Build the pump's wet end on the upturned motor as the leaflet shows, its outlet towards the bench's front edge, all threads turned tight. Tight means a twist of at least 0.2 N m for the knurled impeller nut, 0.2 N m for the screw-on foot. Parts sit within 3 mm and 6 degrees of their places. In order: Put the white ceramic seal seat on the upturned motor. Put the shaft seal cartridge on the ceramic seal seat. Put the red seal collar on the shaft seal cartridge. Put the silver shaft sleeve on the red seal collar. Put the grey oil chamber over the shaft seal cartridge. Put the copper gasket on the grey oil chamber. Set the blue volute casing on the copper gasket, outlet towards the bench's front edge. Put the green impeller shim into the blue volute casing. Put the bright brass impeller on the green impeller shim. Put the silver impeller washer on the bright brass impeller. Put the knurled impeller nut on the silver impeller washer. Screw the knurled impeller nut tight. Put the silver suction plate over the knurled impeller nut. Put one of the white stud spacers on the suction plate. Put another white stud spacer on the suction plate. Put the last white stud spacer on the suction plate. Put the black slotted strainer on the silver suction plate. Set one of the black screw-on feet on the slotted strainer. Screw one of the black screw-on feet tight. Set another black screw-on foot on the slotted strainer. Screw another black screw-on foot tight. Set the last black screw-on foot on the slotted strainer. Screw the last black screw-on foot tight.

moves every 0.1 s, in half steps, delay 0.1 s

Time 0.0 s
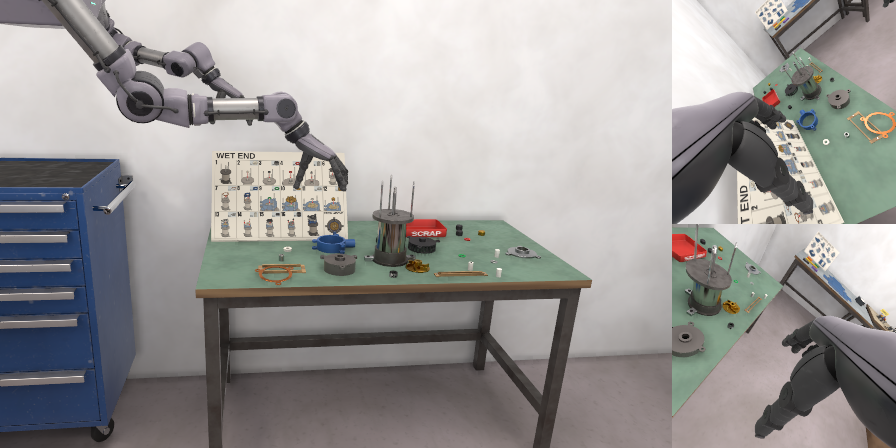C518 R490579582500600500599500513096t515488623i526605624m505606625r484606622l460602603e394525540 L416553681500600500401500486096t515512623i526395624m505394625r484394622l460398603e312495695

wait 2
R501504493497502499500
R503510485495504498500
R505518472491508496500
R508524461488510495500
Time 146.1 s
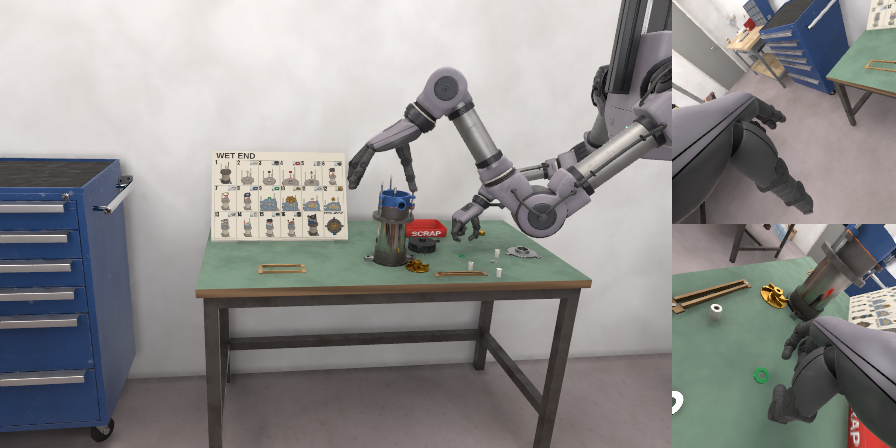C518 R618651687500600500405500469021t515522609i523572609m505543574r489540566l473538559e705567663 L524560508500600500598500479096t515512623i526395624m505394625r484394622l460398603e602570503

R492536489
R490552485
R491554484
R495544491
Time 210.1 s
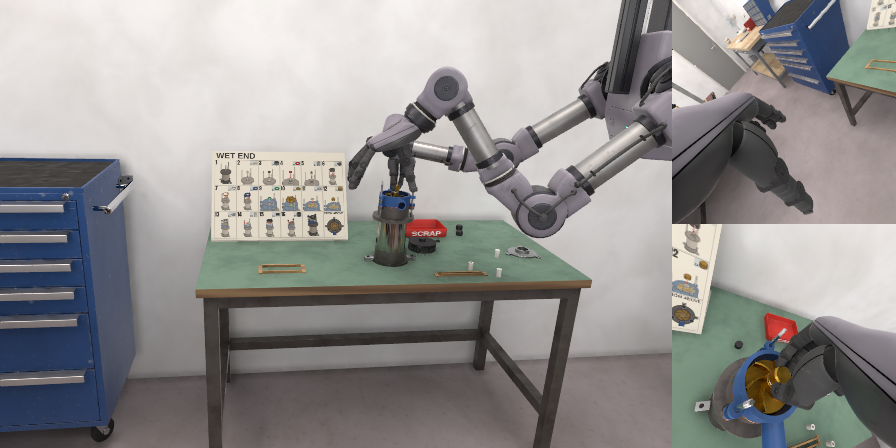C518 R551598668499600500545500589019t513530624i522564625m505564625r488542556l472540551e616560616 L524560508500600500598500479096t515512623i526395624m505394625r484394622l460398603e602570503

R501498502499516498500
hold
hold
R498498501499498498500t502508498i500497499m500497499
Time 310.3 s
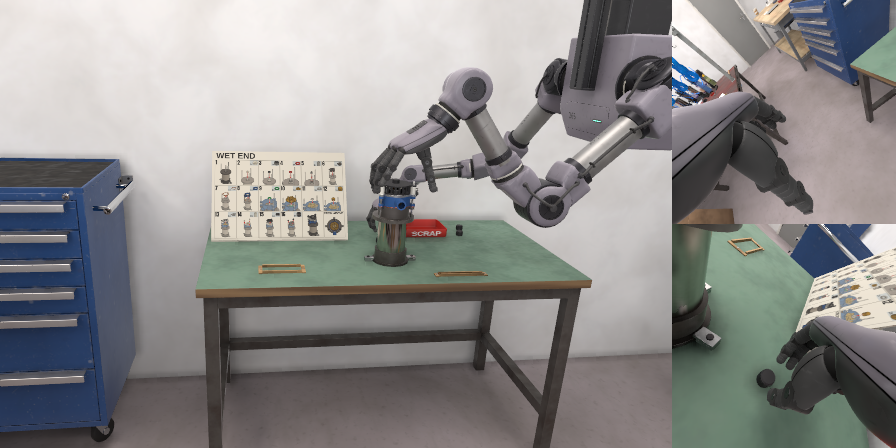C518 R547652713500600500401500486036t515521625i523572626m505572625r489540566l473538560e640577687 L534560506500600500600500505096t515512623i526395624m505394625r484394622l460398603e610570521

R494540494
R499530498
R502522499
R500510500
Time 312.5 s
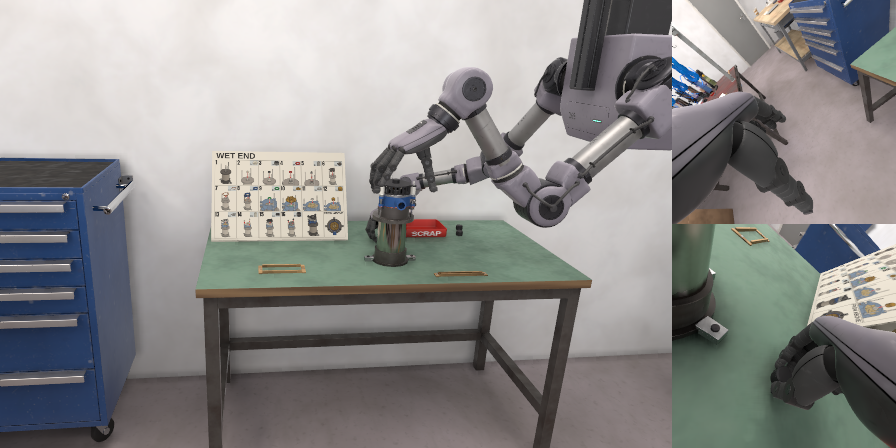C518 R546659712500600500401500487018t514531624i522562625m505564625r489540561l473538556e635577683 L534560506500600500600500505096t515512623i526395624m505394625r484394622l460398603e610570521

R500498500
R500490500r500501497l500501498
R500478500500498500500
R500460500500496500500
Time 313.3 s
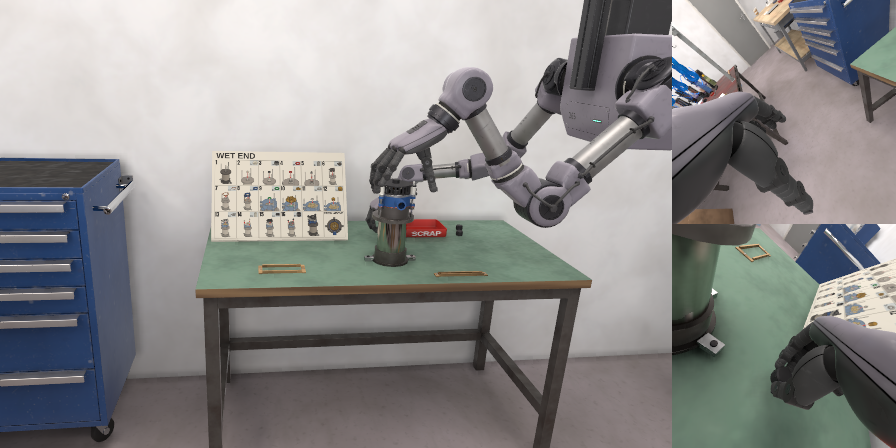C518 R545647711500600500402500480017t514531624i522562625m505564625r488542557l472539552e641576688 L534560506500600500600500505096t515512623i526395624m505394625r484394622l460398603e610570521

R469400455498470501500
R467400452497470499500
R466400450499470498500
R465398448499470498500
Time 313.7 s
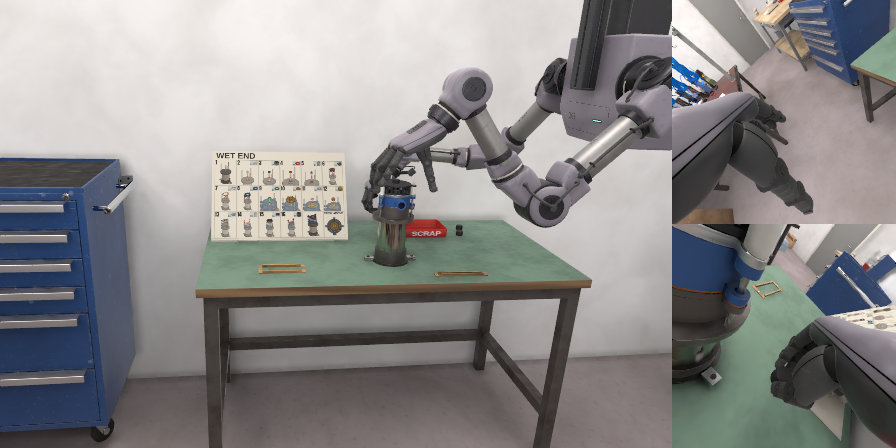C518 R539626702499600500408499460017t514531624i522562625m505564625r488542556l472539551e639573692 L534560506500600500600500505096t515512623i526395624m505394625r484394622l460398603e610570521

R467398447497470499500
R467400447497472499500
R465400448500472500500
R464400447500472500500
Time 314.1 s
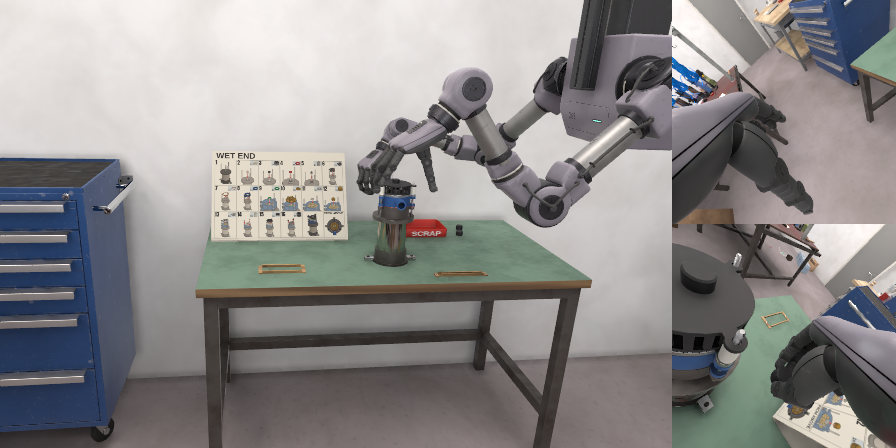C518 R532603690500600500420500440017t514531624i522562625m505564625r488542556l472539551e626568689 L534560506500600500600500505096t515512623i526395624m505394625r484394622l460398603e610570521

R465402448500474500500
R472420456499480498500
R477438467499484498500
R488466482
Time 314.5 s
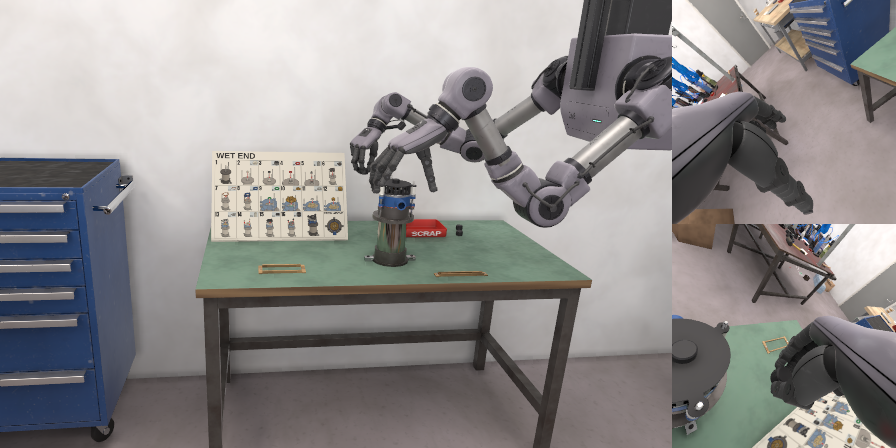C518 R526587681499600500430500429017t514531624i522562625m505564625r488542556l472539551e616564685 L534560506500600500600500505096t515512623i526395624m505394625r484394622l460398603e610570521

R496486493500496500500
hold
hold
R498500501 B499500500
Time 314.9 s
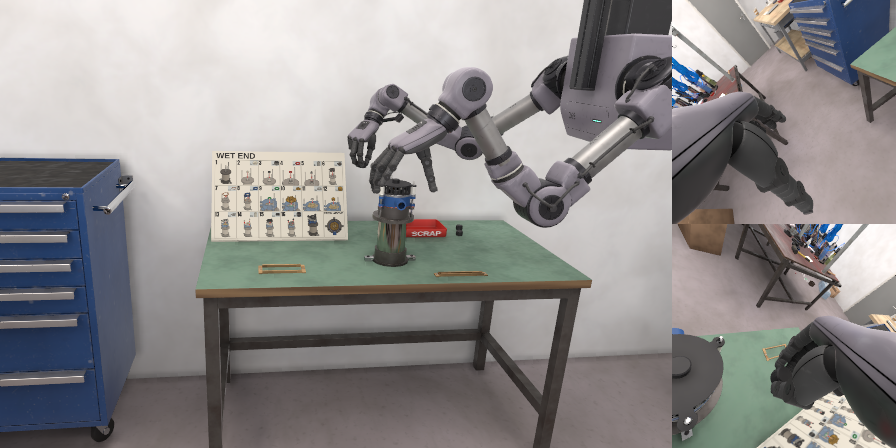C518 R525582679500600500433500426017t514531624i522562625m505564625r488542556l472539551e612563683 L534560506500600500600500505096t515512623i526395624m505394625r484394622l460398603e610570521

B491500500
B476499500
B460497500
B450496499
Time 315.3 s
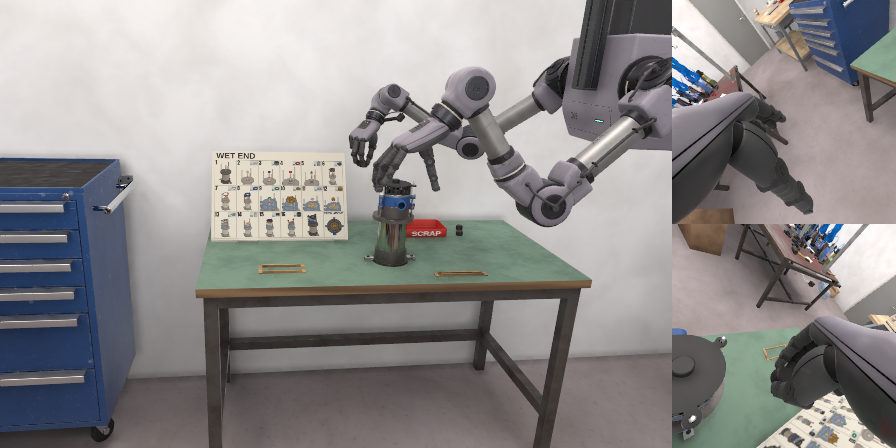C518 R527582679499600500433500426017t514531624i522562625m505564625r488542556l472539551e616562683 L536559506500600500600500505096t515512623i526395624m505394625r484394622l460398603e614570521

B451496499
B461497500
B477498500
hold
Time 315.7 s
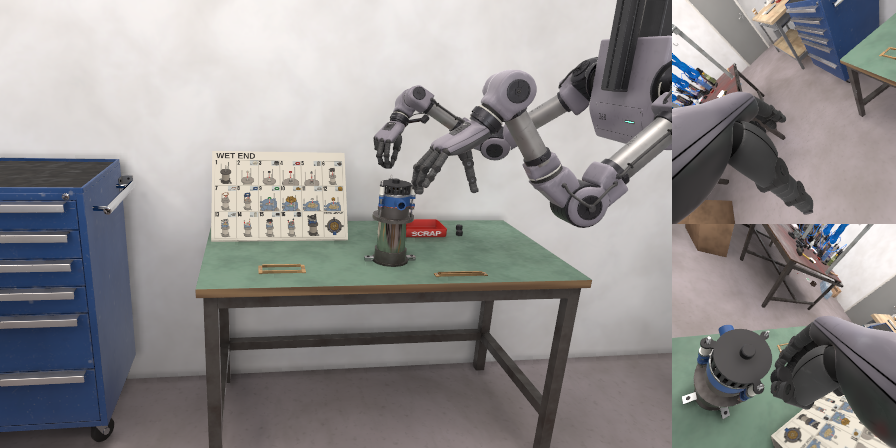C518 R548583682500600500433500426017t514531624i522562625m505564625r488542556l472539551e635563686 L557560509500600500600500505096t515512623i526395624m505394625r484394622l460398603e633570524

hold
hold
hold
hold
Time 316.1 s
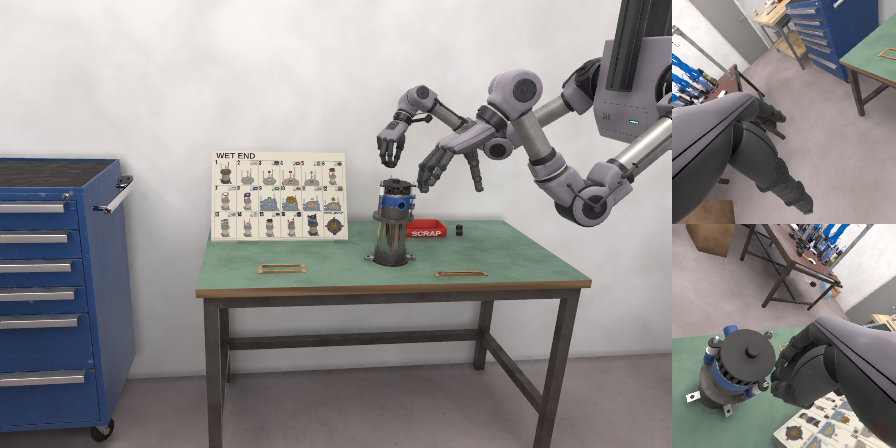C518 R549582682499600500433500426017t514531624i522562625m505564625r488542556l472539551e637563686 L558560509500600500600500505096t515512623i526395624m505394625r484394622l460398603e635570524

hold
Rt505526490m500486494r500501499l500501499
hold
hold
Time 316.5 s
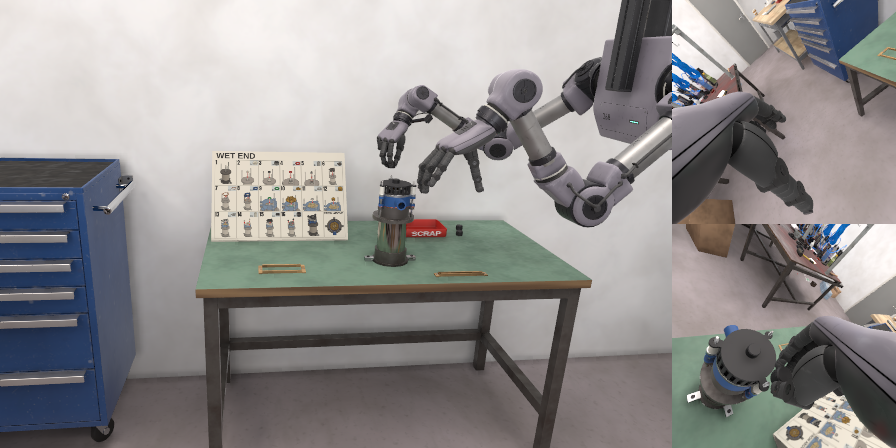C518 R549582682500600500433500426017t515531624i522562625m505564625r488542556l472540551e637563686 L558560509500600500600500505096t515512623i526395624m505394625r484394622l460398603e635570524

R502510499
R506520499
R506528499
R502528499
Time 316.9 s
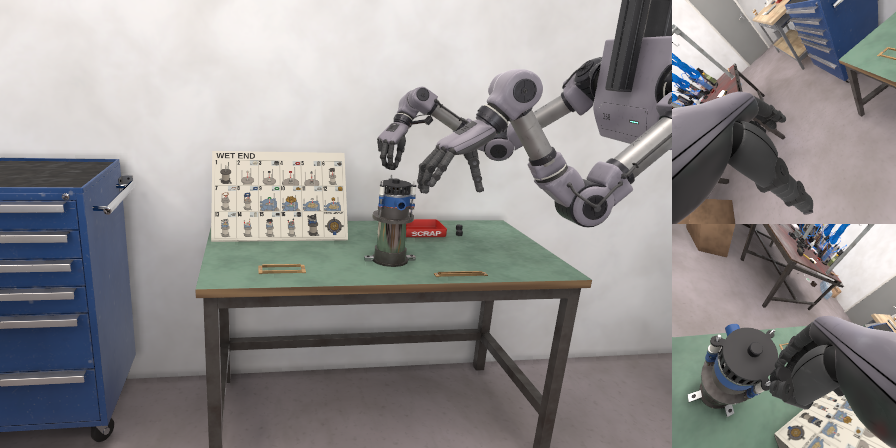C518 R550585682500600500433500426017t516530624i522562625m505564625r488543555l472540551e639564686 L558560509500600500600500505096t515512623i526395624m505394625r484394622l460398603e635570524

R499524498
R500518500
R501516502
R501516502
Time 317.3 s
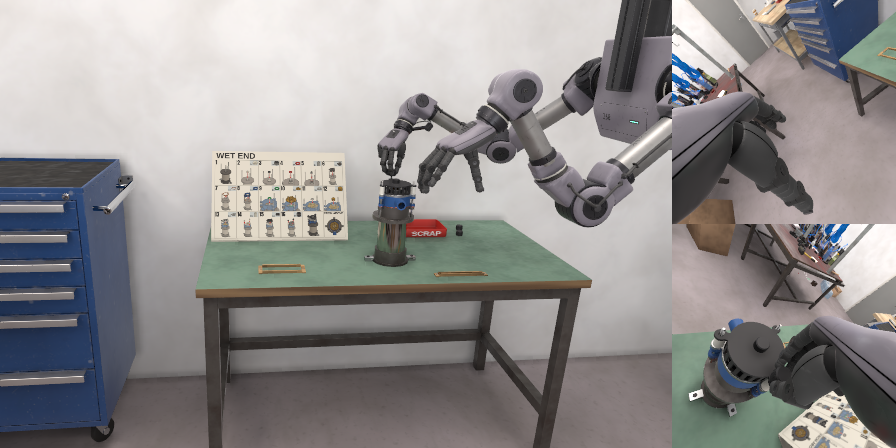C518 R550589682500600500433500426017t516530624i522562625m505563625r488543555l472540551e639565685 L558560509500600500600500505096t515512623i526395624m505394625r484394622l460398603e635570524

R502512499
hold
Rt502526490m500487494
hold
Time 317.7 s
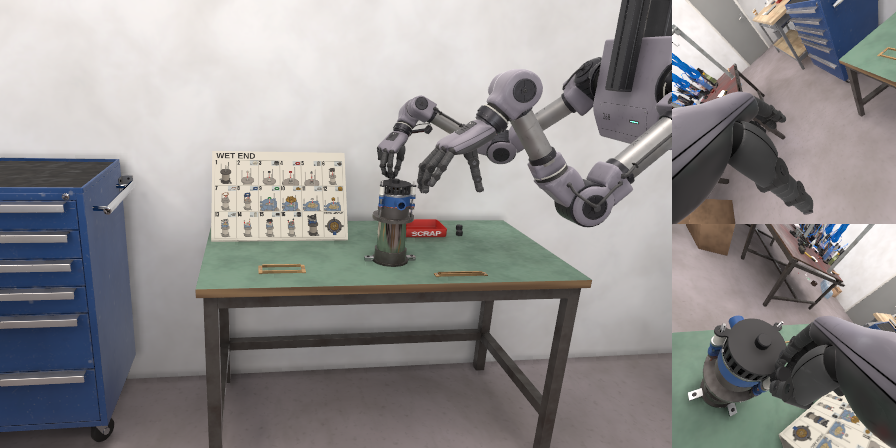C518 R550591682499600500433500426017t516531624i522562625m505564625r488543555l472540551e640566685 L558560509500600500600500505096t515512623i526395624m505394625r484394622l460398603e635570524

R502502499500502500500
R502502499500522500500
R502502499500546500500
R500502500500574500500
R499502498499592498500t502524492i499487496m500488495
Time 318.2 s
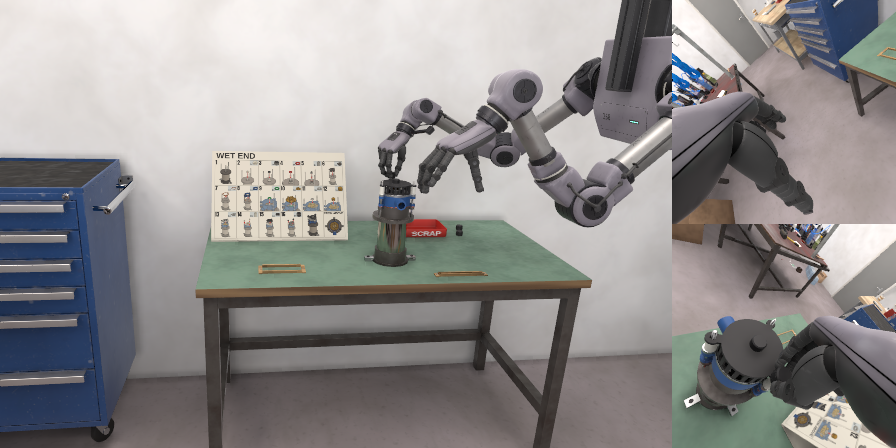C518 R550591682499600500419500442017t515531624i522562625m505564625r488543555l472540551e643568685 L558560509500600500600500505096t515512623i526395624m505394625r484394622l460398603e635570524

R499502498500604500500t502520494i499489497m500490496
R498502501502606499500t502517495i499490497m500491496
R500502500502604499500t502515496i499492498m500492497
R501502502502606499500t502512497i500493498m500494498
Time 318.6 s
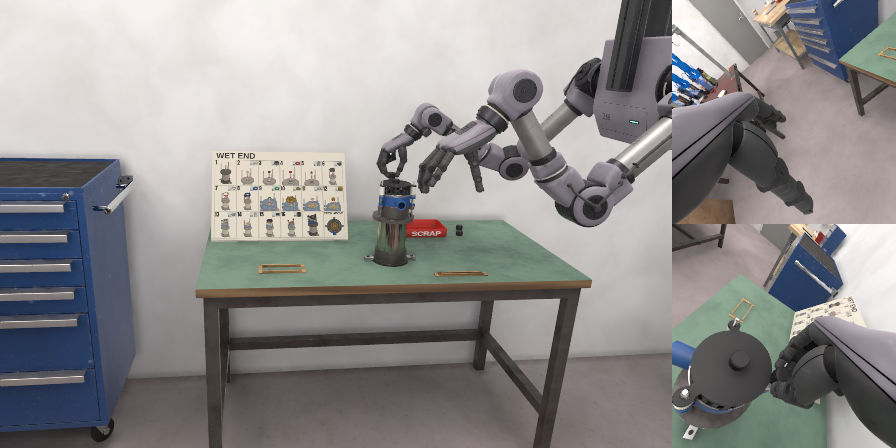C518 R549591682500600500400500509018t514530624i522562626m505564625r488543555l472540551e647577674 L558560509500600500600500505096t515512623i526395624m505394625r484394622l460398603e635570524

R501502502502606499500t502511497i500494498
R501502502502606499500t501510498m500495498
R501502502502606499500t501509498i500494498
R502502499501606497500t501510497
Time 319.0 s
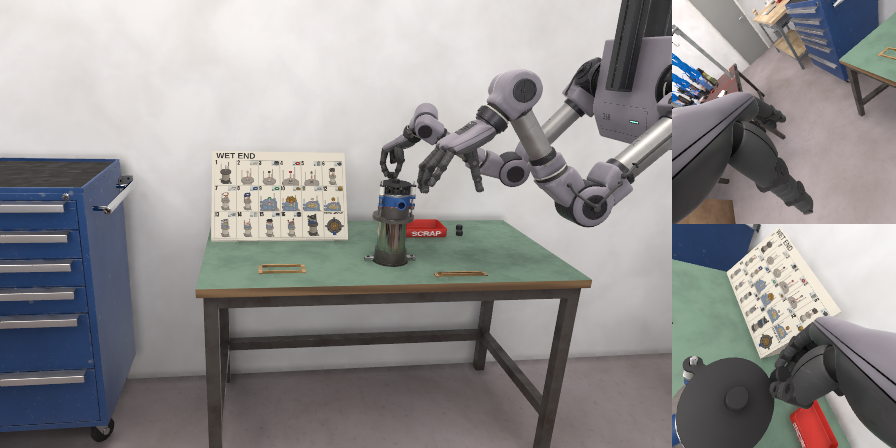C518 R549591682499600499432500573019t515530625i522562626m505564625r488543555l472540551e640578656 L558560509500600500600500505096t515512623i526395624m505394625r484394622l460398603e635570524

R502502499501606497500t501511497
R502502499501604497500i500493498m500494498
R502502499504588498500t501514496i499491497m500492497
R504502498501566497500t501515495
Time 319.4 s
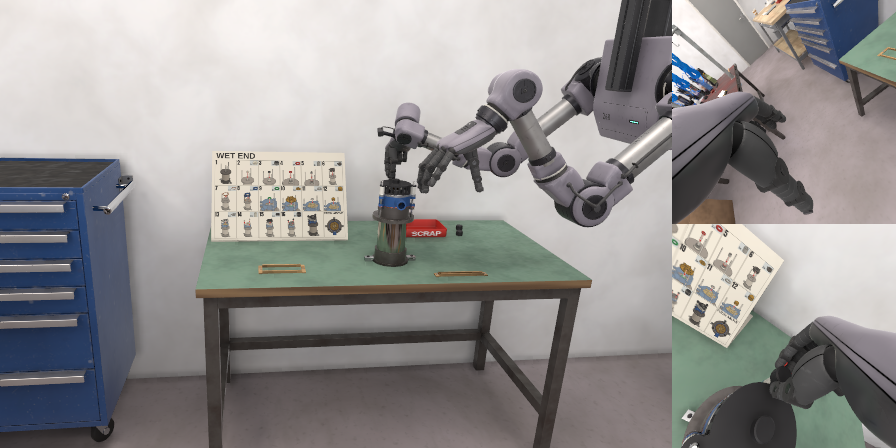C518 R549591682499600499498501600019t515530624i522563626m505565625r488543555l472540551e628569646 L558560509500600500600500505096t515512623i526395624m505394625r484394622l460398603e635570525

R504500498501538497500
Rm500491496
R504502498500504500500t501517495i499490497
Rt501518495i499489497m500490496
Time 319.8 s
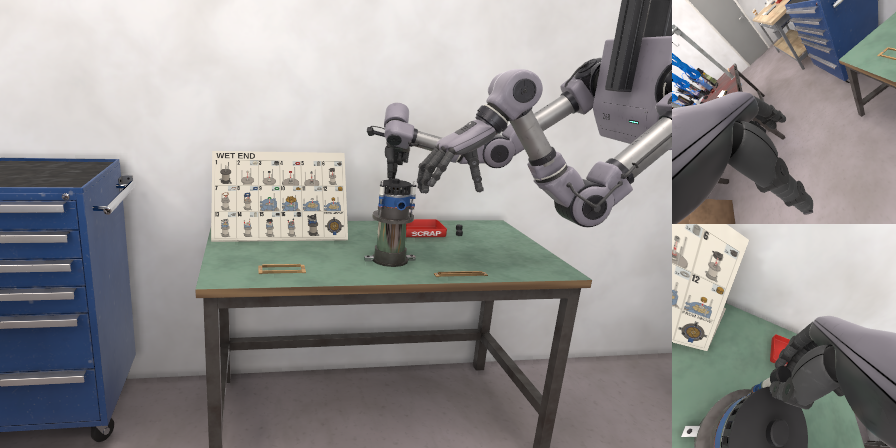C518 R549591682500600501521499598018t515530624i522563625m505564625r488543555l472540551e622563645 L558560509500600500600500505096t515512623i526395624m505394625r484394622l460398603e635570524

Rt501518494
Rt501514496i499492498m500493497
R504500498499498498500t500505499i500497499m500498499
R504500498499492498500t500499500i500501500m500501500
R504500498499474498500
R504500498500452500500t500499500i500501500m500501500
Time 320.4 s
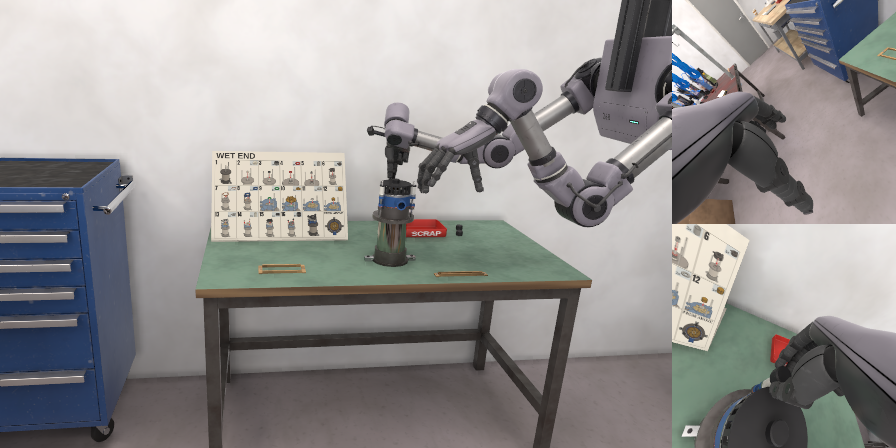C518 R549591682500600500519500598020t515529624i522563626m505565625r488543555l472540551e622563645 L558560509500600500600500505096t515512623i526395624m505394625r484394622l460398603e635570524

R504502498500426500500
R503502496500406500500t500497500i500502500m500503500
R502500499500396500500i500502499
R502498499500396500500
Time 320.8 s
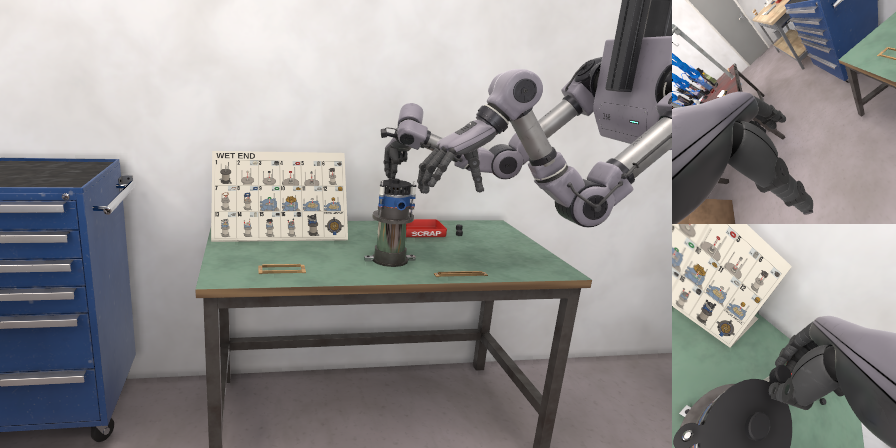C518 R549591682501600500472500596024t515528625i522566626m505567625r488543555l472540551e631572647 L558560509500600500600500505096t515512623i526395624m505394625r484394622l460398603e635570524

R503498501498396501500m500499500
R501500502498396501500r500500501
R501500502498394501500i500501500r500499502l500499502
R500498500498394501500r500498504l500498504
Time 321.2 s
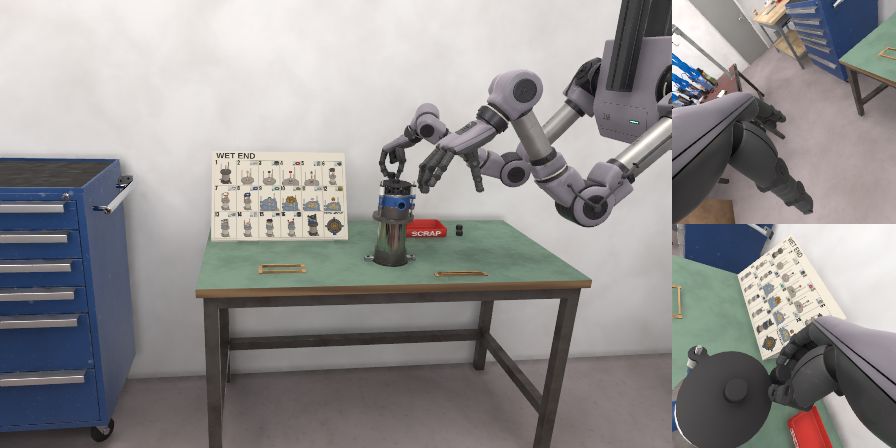C518 R550591682501600501415500552027t515525624i522567625m505568625r488543556l472540551e642579659 L558560509500600500600500505096t515512623i526395624m505394625r484394622l460398603e635570524

R500498500498394501500m500501500r500499505l501498505
R501498502498394501500r500499505l500499504
R502498504497396499500r500499505l500499504
R502498504497398499500t500502500i500499500m500499500r500499505l500499504
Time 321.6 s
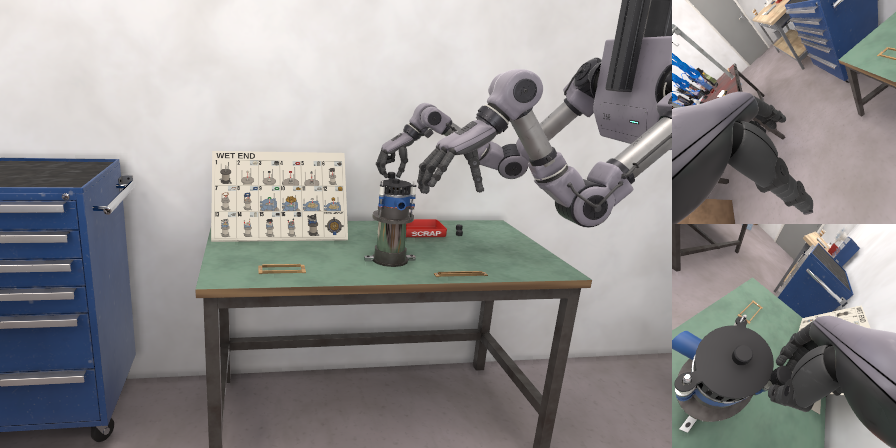C518 R550591682500600502402501479028t515525624i522568625m505568625r488541561l473538555e646575678 L558560509500600500600500505096t515512623i526395624m505394625r484394622l460398603e635570524

R499498503496398500500t500505500i500496500m500496500
R499498503496400500500
R498496501497414499500i500496500m500496500
R500496500499436498500t500503499i500499500m500499500
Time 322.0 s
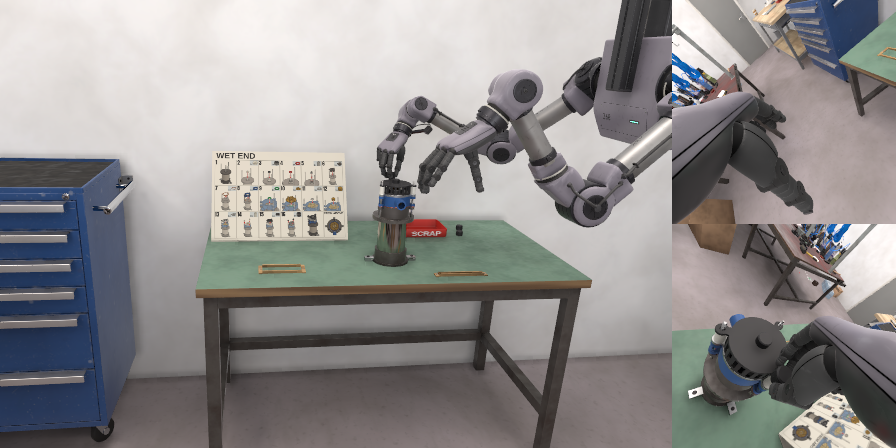C518 R550591682499600501440500420022t516529625i522566625m505566625r489540566l473537559e637564684 L558560509500600500600500505096t515512623i526395624m505394625r484394622l460398603e635570524

R500498500499486498500t500508498i500498499m500498499r500500498l500501498
R500500500500534500500t500512496i500497498m500497498r500500497l500500497
R502500499500572500500t500511497i500497499
R501500497500594500500i500496500m500496499r500500497l500500498
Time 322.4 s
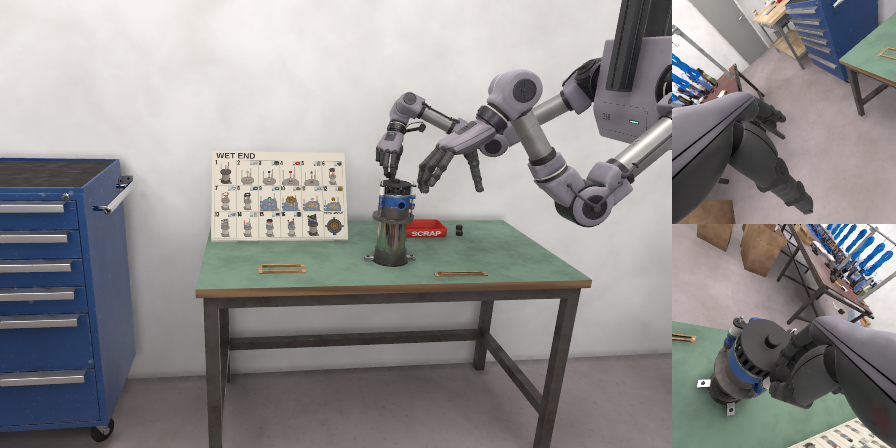C518 R550591683500600500454500411020t515530624i522565625m505565625r489540564l473538558e633561683 L558560509500600500600500505096t515512623i526395624m505394625r484394622l460398603e635570524

R498500496500604500500m500494499r500500497l500500498
R498500496501606502500t502510498i500495499l500500498
R499500498501606502500m500494498r500500497l500500498
R499500498501606502500t502511497l500501498
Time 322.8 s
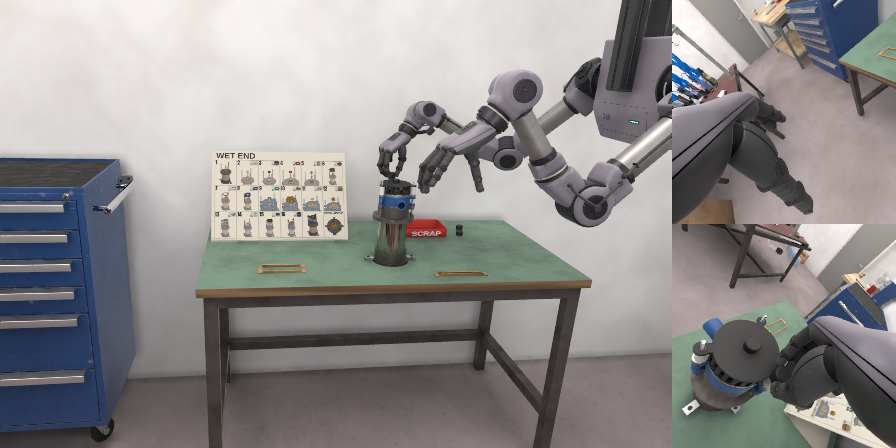C518 R550591682500600500408501461019t515530624i522564625m505565625r489540561l473537555e645572682 L558560509500600500600500505096t515512623i526395624m505394625r484394622l460398603e635570524

R497500499500608500500
R497500499502608499500r500501498l500501498
R498500501502606499500
R498500501502604499500
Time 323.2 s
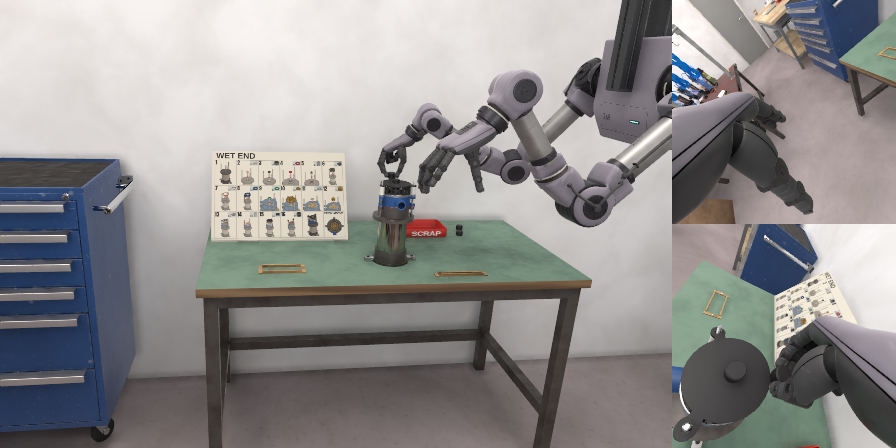C518 R549591682500600499406500535019t515530624i522564625m505565625r488541558l473538553e644579665 L558560509500600500600500505096t515512623i526395624m505394625r484394622l460398603e635570524

R500500500502608499500r500501499l500501499
R500500500503606496500
R498500501503606496500
R498500501501602497500
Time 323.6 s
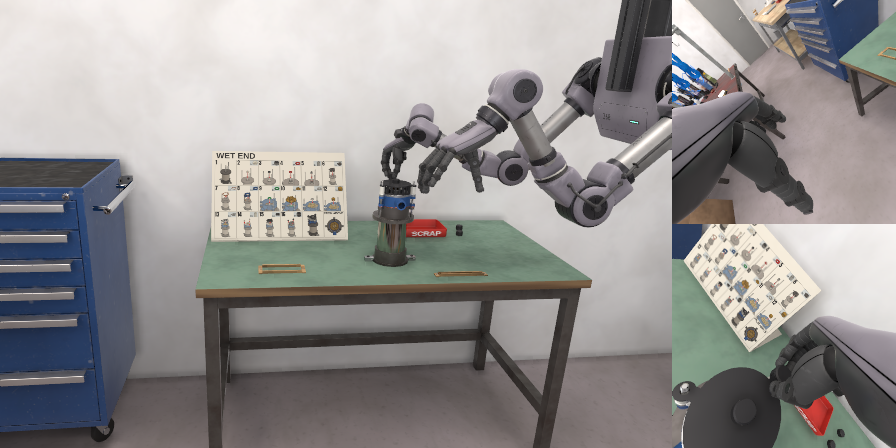C518 R549591682499600499455500590019t516531624i522565625m505565625r488542557l472539551e635575649 L558560509500600500600500505096t515512623i526395624m505394625r484394622l460398603e635570525

R500500500502586499500
R500498500502566499500
R502498499501536497500
R502500499499514498500
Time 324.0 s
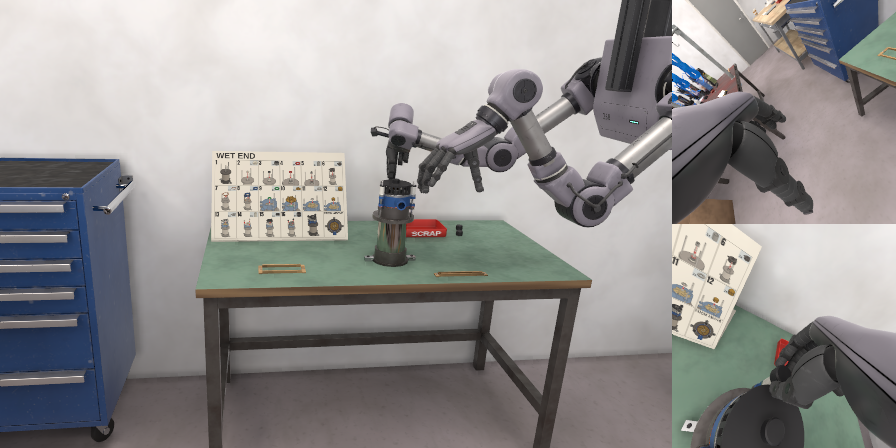C518 R549591682500600500515500599019t516530624i522565625m505565625r488542557l472540551e623564645 L558560509500600500600500505096t515512623i526395624m505394625r484394622l460398603e635570525

hold
hold
R502498499500498500500t500508498i500496499m500496498r500501499
R502498499500492500500t500503500i500499500m500499500r500501500
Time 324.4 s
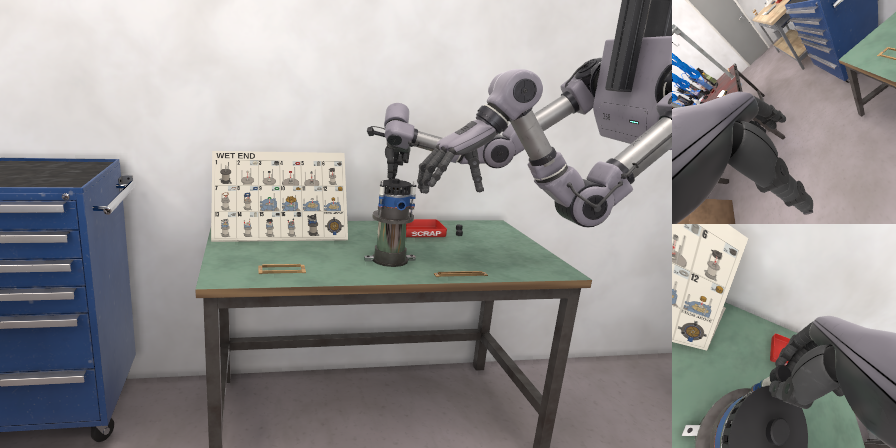C518 R549591682500600500521500598019t516530624i522565625m505565625r488542556l472540551e622563645 L558560509500600500600500505096t515512623i526395624m505394625r484394622l460398603e635570524

R502498499500472500500t500499500i500501500m500501500r500499500
R502500499499450498500r500499501
R502500499500424500500t500499500m500501500
R500500500500406500500t500499500i500501500m500501500
